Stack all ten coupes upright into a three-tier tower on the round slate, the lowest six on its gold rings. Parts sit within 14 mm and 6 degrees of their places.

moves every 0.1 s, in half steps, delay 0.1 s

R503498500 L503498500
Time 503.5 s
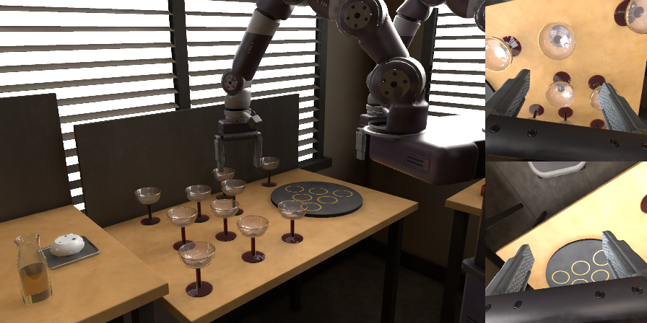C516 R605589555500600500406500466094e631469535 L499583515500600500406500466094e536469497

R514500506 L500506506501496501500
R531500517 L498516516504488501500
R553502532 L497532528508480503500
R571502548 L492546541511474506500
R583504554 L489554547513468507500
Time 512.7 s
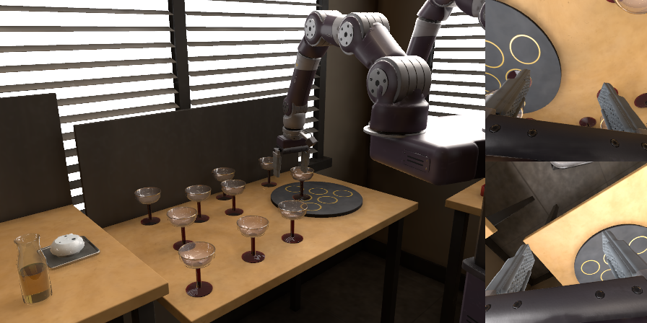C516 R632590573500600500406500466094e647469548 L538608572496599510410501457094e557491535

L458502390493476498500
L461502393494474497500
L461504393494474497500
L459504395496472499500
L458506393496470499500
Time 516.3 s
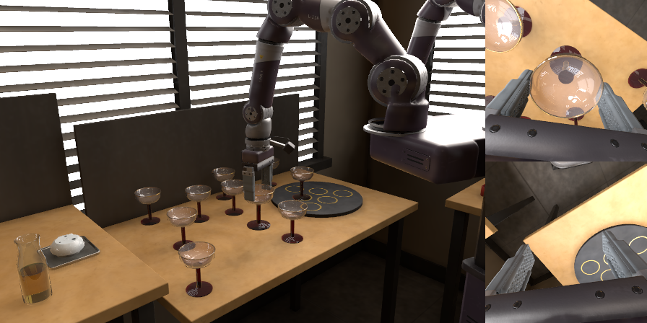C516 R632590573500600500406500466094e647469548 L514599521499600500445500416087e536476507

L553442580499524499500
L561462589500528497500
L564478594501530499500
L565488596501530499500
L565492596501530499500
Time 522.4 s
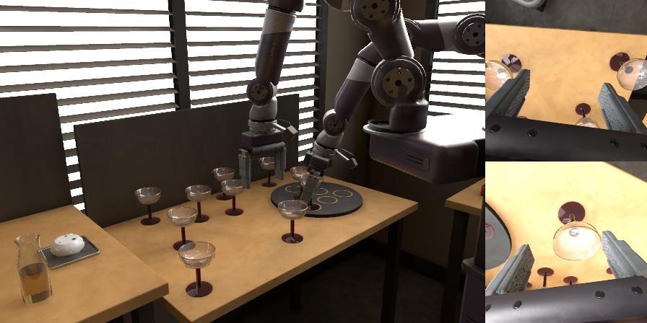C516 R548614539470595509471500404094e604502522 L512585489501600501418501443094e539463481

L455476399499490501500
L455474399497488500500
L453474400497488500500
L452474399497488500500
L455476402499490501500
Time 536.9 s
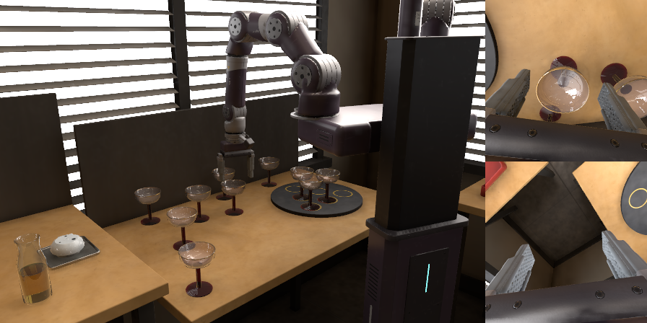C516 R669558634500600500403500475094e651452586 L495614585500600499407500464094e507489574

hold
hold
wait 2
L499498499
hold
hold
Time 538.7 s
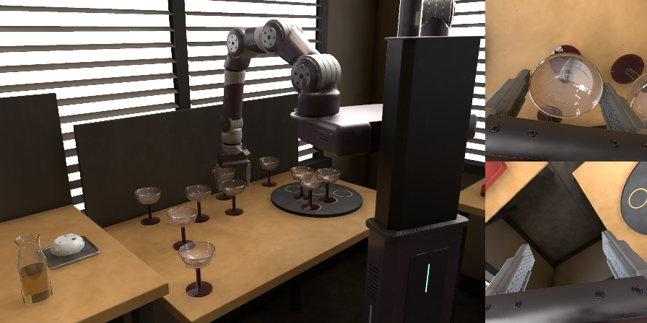C516 R669558634500600500403500475094e651452586 L492625593500600500407500464094e505500579

hold
hold
hold
L503494500
L506468506501502499500
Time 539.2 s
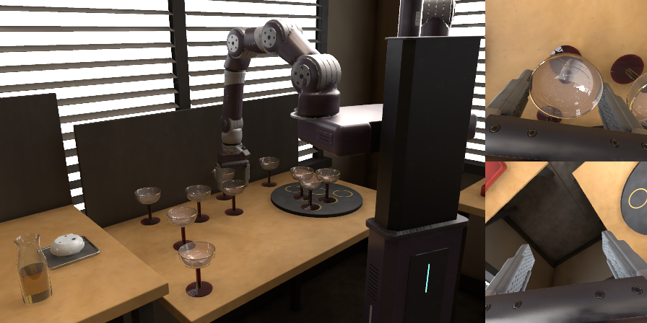C516 R669558634500600500403500475094e651452586 L492626593500600500407500464087e505500579

L507438513
L510408521500504500500
L515394527500506500500
L521392539500508500500
L528400549500510500500
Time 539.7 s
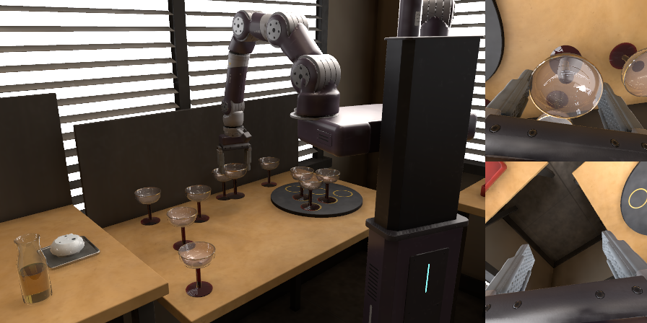C516 R669558634500600500403500475094e651452586 L494605598500600501406500467087e513482576

L539414563500512500500
L548432573500516500500
L561450580500520500500
L571466582501522499500
L581480578501522499500
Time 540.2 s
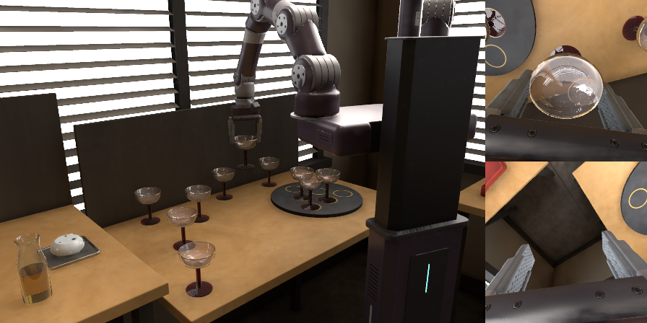C516 R669558634500600500403500475094e651452586 L507587617499600500402499481087e527474580

L589484572501524499500
L597486559501524499500
L602486548501524499500
L608488534501524499500
L611488526501524499500
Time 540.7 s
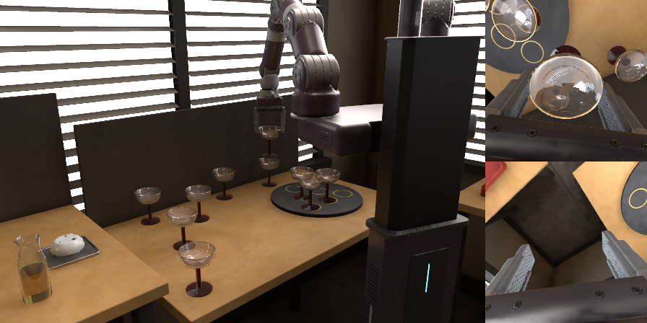C516 R669558634500600500403500475094e651452586 L532584634500600500400500503087e543476586

L612486514501524499500
L615488503501522499500
L613502493501520499500
L609522486499520499500
L591552484499516499500
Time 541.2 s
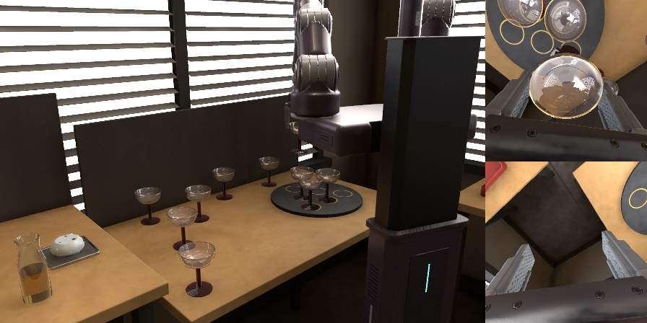C516 R670558634500600500403500475094e651452586 L562583636499600500403499522087e560476587

L568580484501512499500
L540600489501508499500
L518606493
L504596496
L500578497
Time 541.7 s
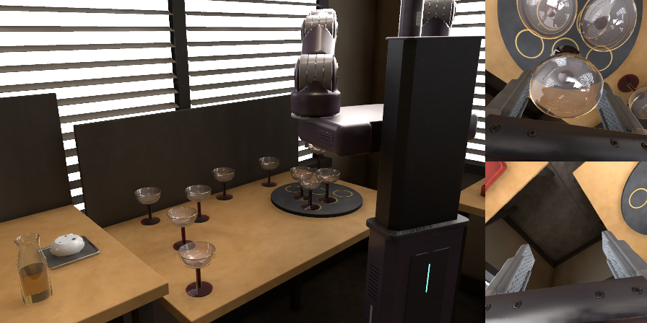C516 R670558634500600500403500475094e651452586 L575606634500600499405500530087e567494594

L500544497
hold
hold
hold
hold
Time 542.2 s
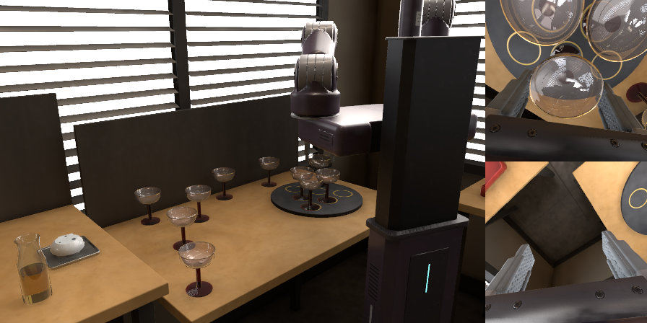C516 R670558634500600500403500475094e651452586 L575614634500600500405500530087e568498596

hold
hold
L497498497
hold
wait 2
L500520500
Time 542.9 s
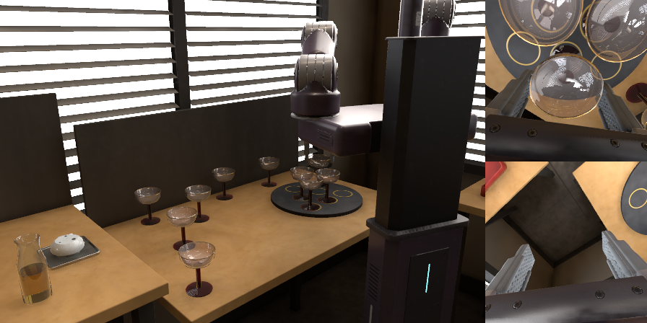C516 R670558634500600500403500475094e651452586 L575614634500600500405500530087e567498596

L500538500
L499538499
L499524499501500499510
hold
L499500496
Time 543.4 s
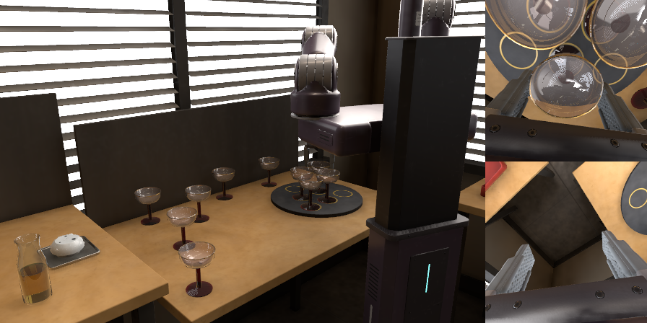C516 R670558634500600500403500475094e651452586 L575622634500600500405500530094e568505598

hold
hold
hold
L499470499
L497442500
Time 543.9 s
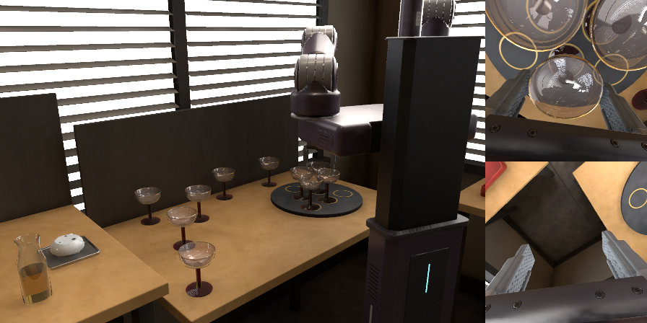C516 R670558634500600500403500475094e651452586 L575620634500600500405500530094e568503597

L489440503501496501500
L476452510503490500500
L449472525504480499500
L424488540507470499500
L412502547510464499500
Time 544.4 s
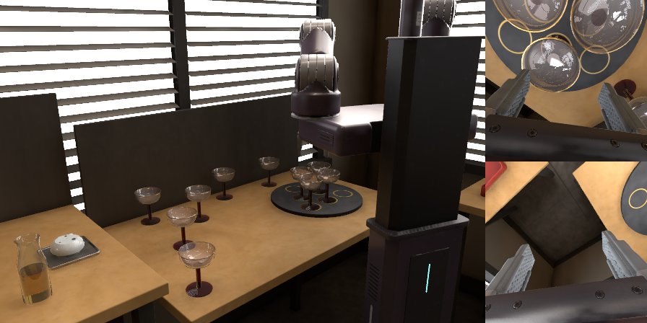C516 R670558634500600500403500475094e651452586 L565610639501600504401500516094e560496596

L412510547510462499500
L413514545510464502500
L412514547510464502500
L412514547511464503500
L413510545511464503500
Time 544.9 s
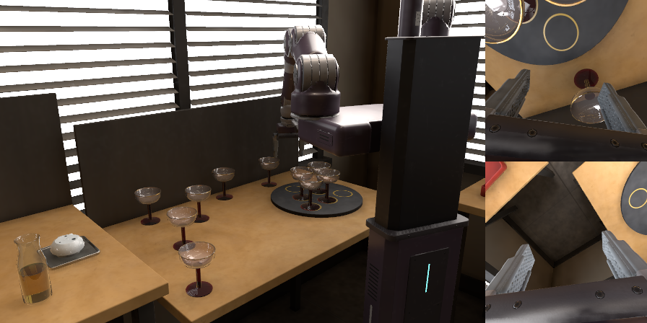C516 R670558634500600500403500475094e651452586 L541614652498599512402500482094e546503600

L429506536508470503500
L447502526507478502500
L472498514504488501500
hold
L499498499
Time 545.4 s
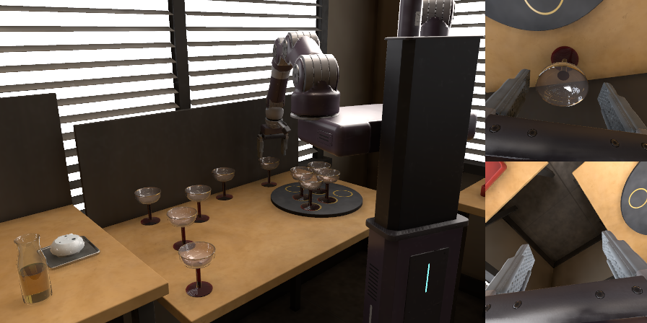C516 R669558634500600500403500475094e651452586 L529614658494599516406500466094e541508601

hold
hold
hold
L500526503
L500550508503502500500
L495550518
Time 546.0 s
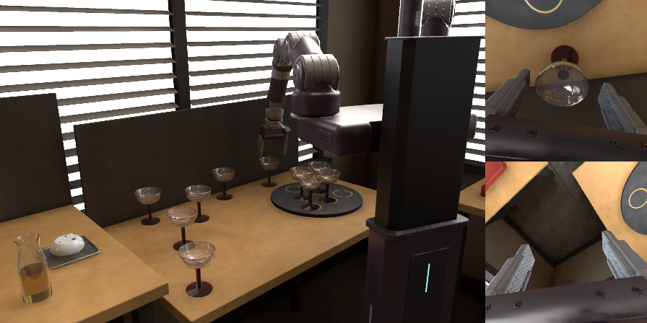C516 R670558634500600500403500475094e651452586 L529619659494599516406500466094e541514602

L490532527
L487518529
L488508528
L493500515
L497498503
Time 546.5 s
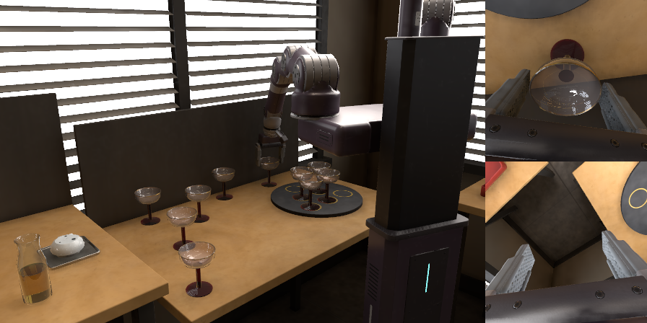C516 R669558634500600500403500475094e651452586 L527625666494598517406500467094e540525603

hold
L500498497500500500481
hold
hold
hold
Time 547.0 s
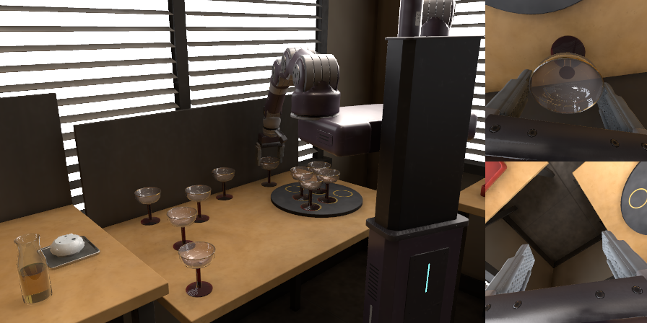C516 R669558634500600500403500475094e651452586 L527625667494598517406500467089e540525603

L500494497
L506470492500498500500
L514442483500494500500
L537438461500486500500
L563452436500478500500
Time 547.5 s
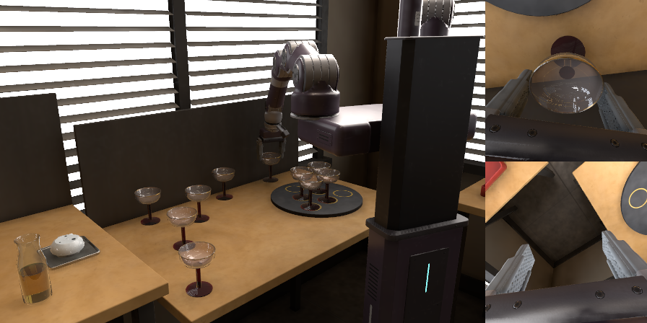C516 R669558634500600500403500475094e651452586 L531617663493598517408500462089e542513602

L578474422500474500500
L580492419499474501500
L569502428497476500500
L555502441499480499500
L532500464
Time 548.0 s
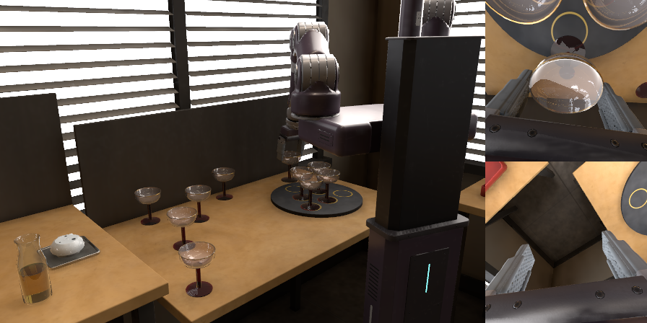C516 R670558634500600500403500475094e651452586 L550614645489598515418500442089e555500597

hold
hold
L499498499
L500502497500498500500
L500520494
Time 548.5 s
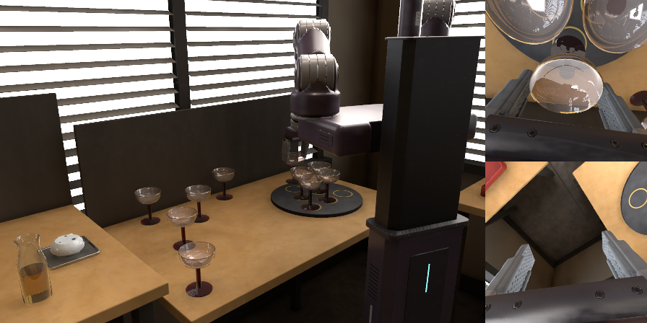C516 R669558634500600500403500475094e651452586 L551615643489598514419500441089e556499596

L499536490
L497534491
L497524497501500499510
hold
L500502497
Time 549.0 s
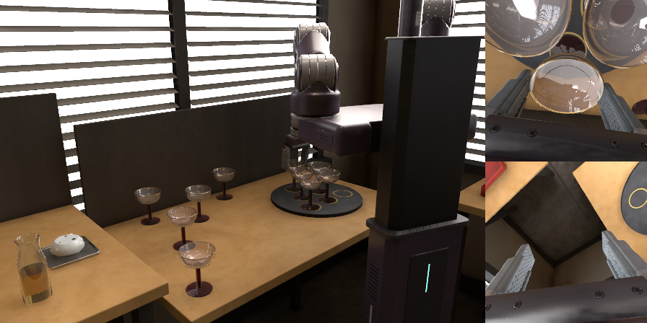C516 R669558634500600500403500475094e651452586 L551622642490598514419500441094e556505598

hold
hold
hold
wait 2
Re500498500 Le500510486
Re501498501 L499498499e499518476
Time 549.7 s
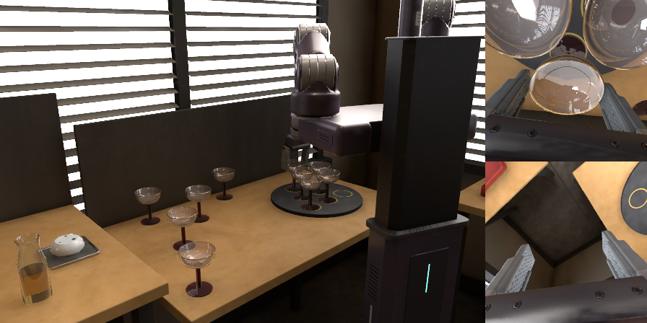C516 R670558634500600500403500475094e651452586 L551622642490598514419500441094e556506597

Re500498503 Le499520473
Re500498503 Le499520476
Re500498503 L500488497e499508476
L499460499
L496442493
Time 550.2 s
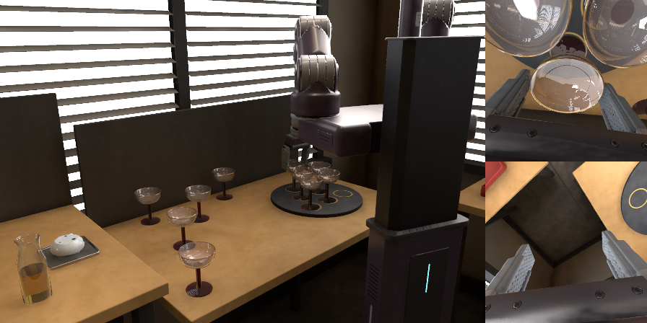C516 R670558634500600500403500475094e651452587 L551619642490598514419500441094e556508590

L489444480
L475456460497498500500
L459464434494496497500
L446474413492496494500
L442486403487494490500
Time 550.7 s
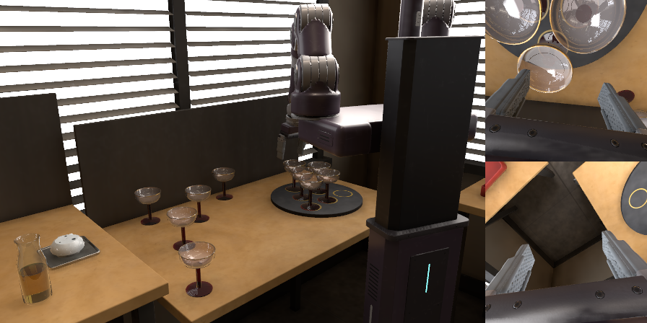C516 R670558634500600500403500475094e651452587 L544607630492599512420500440094e550493583

L441496399483494488500
L441502396483494488500
L442504397487494493500
L445506397493494496500
L445506397
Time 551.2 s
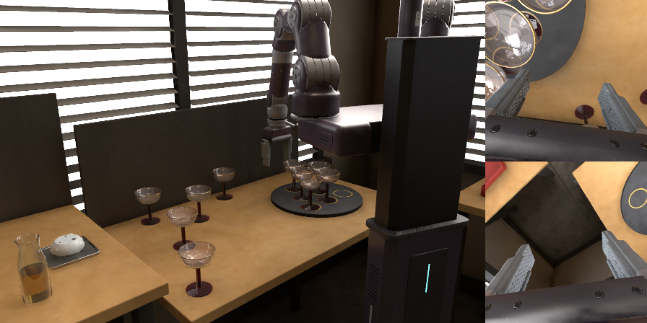C516 R669558634500600500403500475094e652452587 L529608603500600501424501435094e537487574

L446506396497496500500
Re500498500 L446506396499494501500e461494448
L448506397499494501500e463494444
L451506397499494501500e461498446
L452506396499494501500
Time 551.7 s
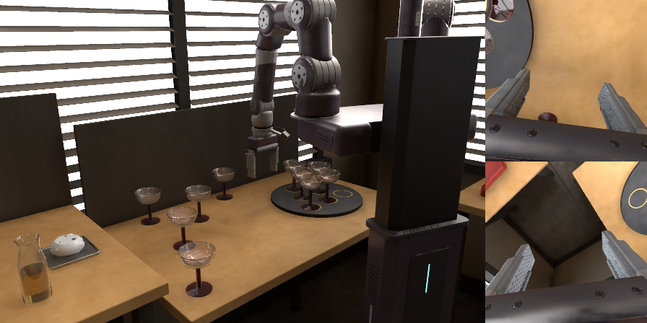C516 R669558634500600500403500475094e652452587 L515610576500600501427501432094e526485561

L454506395499494501500
L454506395499494501500e457500436
L455506393499494501500e463504427
Re500500497 L456506392e469506422
L456504392500496500500e469506419
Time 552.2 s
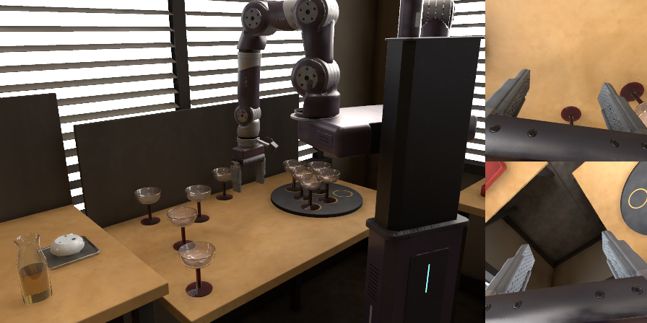C516 R669558634500600500403500475094e651452587 L504612548499600500430500429094e514485543

Re501496501 L459504395500494500500e480508416
L459504392500494500500e483510416
Re499498499 L461504390499494501500e483510422
L464506388497494500500
L466506388497494500500
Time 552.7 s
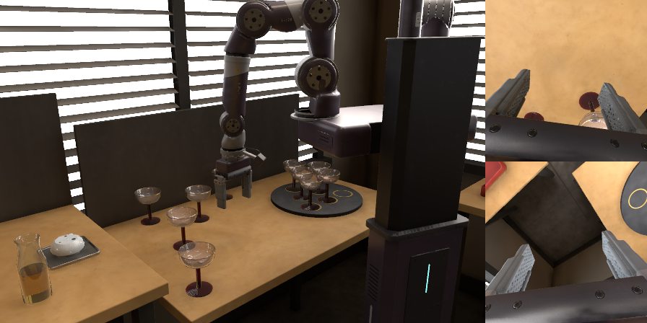C516 R669558634500600500403500475094e652452587 L493613521500600501433501425094e510487522

L466504388497494500500
L466504388497494500500
L466502388496494501500
L471502389496494501500
L472502388
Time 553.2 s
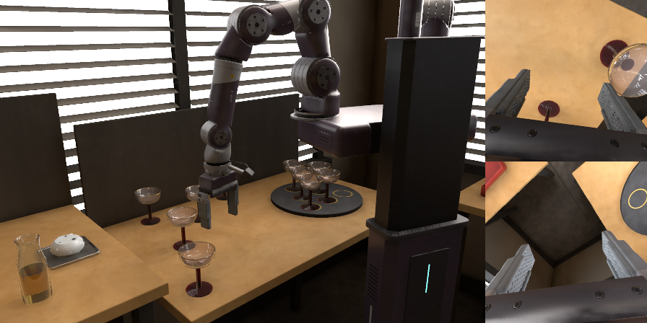C516 R669558633500600500403500475094e652452587 L485614492500600501437501422094e508491503

L473502389499496501500
L475500396499494501500
L480500416
L487500443497498500500
L493500473497498500500
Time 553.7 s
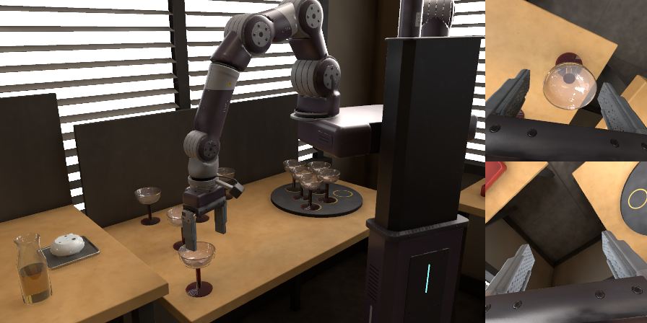C516 R669558633500600500403500475094e652452587 L479614468499600501440501420094e507497490

hold
hold
L501498501
hold
hold
L503498503
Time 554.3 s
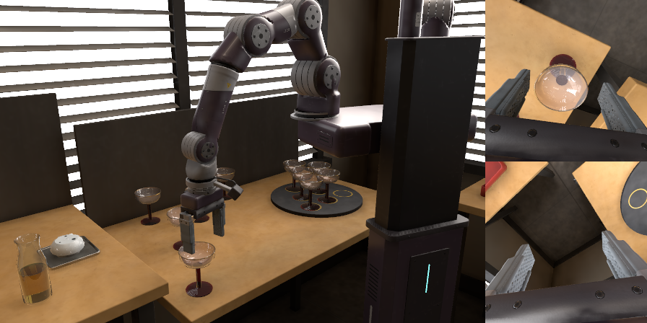C516 R669558633500600500403500475094e652452587 L479614467499600500440500420094e507497490

hold
hold
hold
L500528500
L499554501
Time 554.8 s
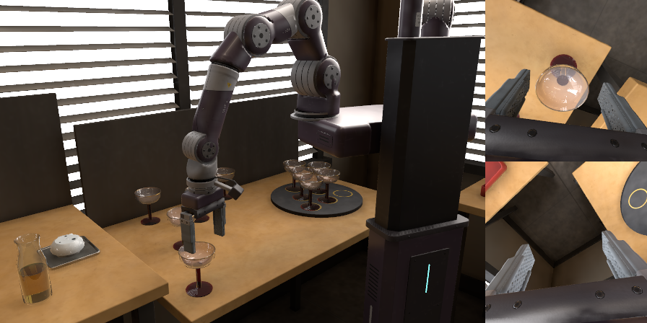C516 R669558633500600500403500475094e652452587 L479615467499600500440500420094e506498489

L490554510500500497500
L479534518
L474516522
L476506521
L487502513
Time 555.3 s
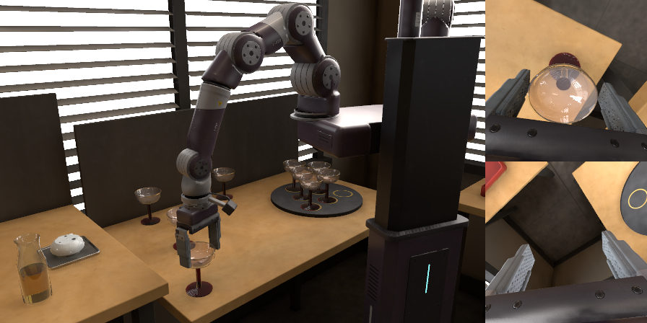C516 R669558633500600500403500475094e652452587 L475625471501600500440501420094e501506491

hold
hold
L500498500500500503481
hold
L501498501500500500500
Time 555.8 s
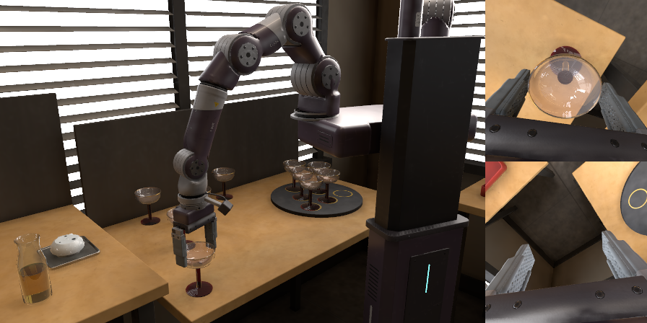C516 R669558633500600500403500475094e652452587 L473625472500600500440500420088e501506491

hold
hold
hold
L503476506
L504452516500502500500
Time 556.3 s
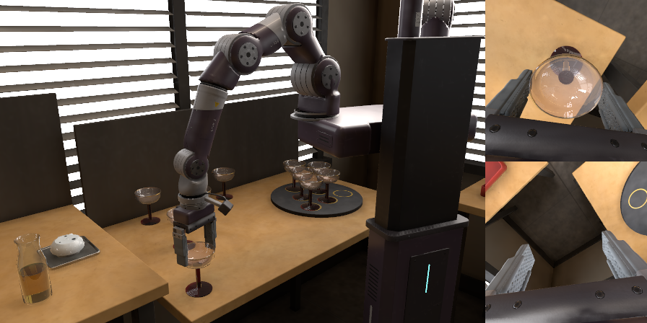C516 R669558633500600500403500475094e652452587 L474624472500600500440500420088e501505492

L508436545500512500500
L513434577500522500500
L517448598500528500500
L521464608501532499500
L525474612501534499500
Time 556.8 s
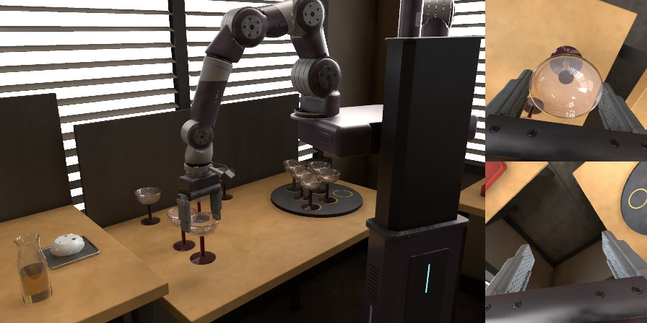C516 R669558633500600500403500475094e652452587 L476610492499600499426499433088e505490505

L528478612501534499500
L532482611501536499500
L535482608504536499500
L539480610504536499500
L542480607501536499500e529480564
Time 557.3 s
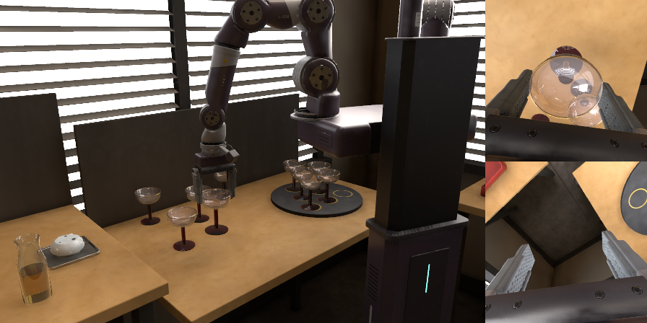C516 R669558634500600500403500475094e652452587 L484605521499600499408499460088e510482523

L546482605501536499500e536482563
Re501502501 L549482603501536499500e530480560
Re499502499 L554480601501538499500e524478563
Re497502497 L555480600503538497500e523476564
Re500502497 L561482597503538497500e526478561
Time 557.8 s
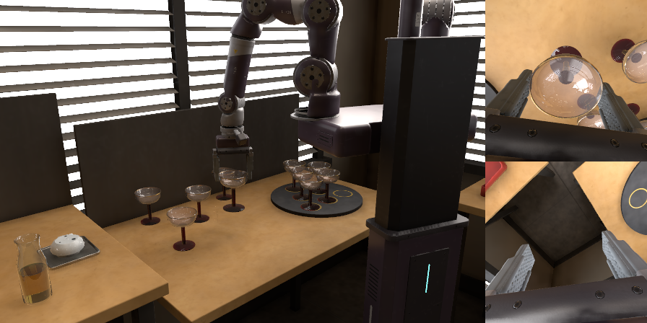C516 R669558634500600500403500475094e651452587 L497600549499600499400499493088e518476541

L565482593501538499500
L568480593501540499500
L571480590503540497500
L574480585503538497500
L579480582501538499500
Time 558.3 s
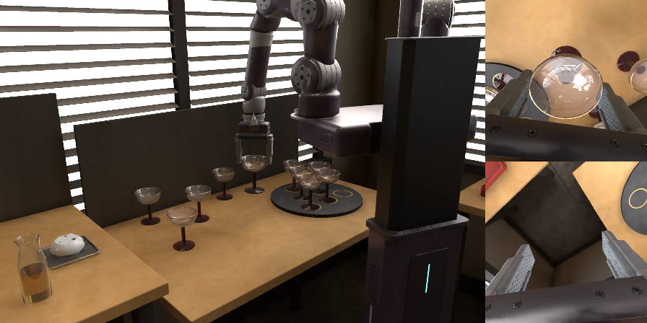C516 R669558634500600500403500475094e651452587 L514595574499600499404500528088e530472554

L582480579501538499500
L585482576503538497500
L587480575503538497500
L589480569500538497500
L592480566500538497500
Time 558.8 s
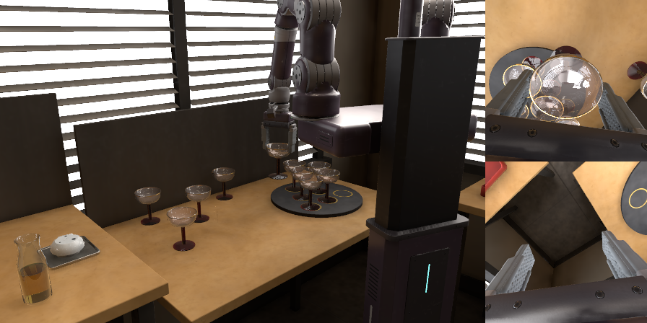C516 R669558634500600500403500475094e651452587 L537590594499600499419500559088e544471563

L594482562501536499500
L595480558501536499500
L598480555500536497500
L601480555500536497500
L602480551501536499500
